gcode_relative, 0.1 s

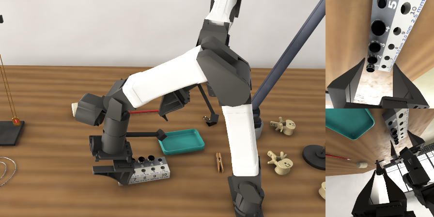R 282 95 142, 80 5 -60, 7 98 17, 18. L 384 213 22, 17 4 -98, -25 97 0, 75. Camera 321 825 685, -4 -81 -59, -100 1 5

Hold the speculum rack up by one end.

T1 G91 G1 X0.0 Y0.0 Z0.0 A0.0 B0.0 C0.0 S15.2
